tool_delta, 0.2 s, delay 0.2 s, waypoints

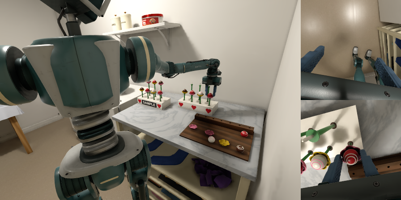R 391 362 910, 0 100 -1, 76 0 -65, 39. L -699 239 779, 0 100 0, 92 0 38, 110. Base. Camera 508, -3 38 92, 100 8 0

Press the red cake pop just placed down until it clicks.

R500500497500500499500 L500500500 B500500500
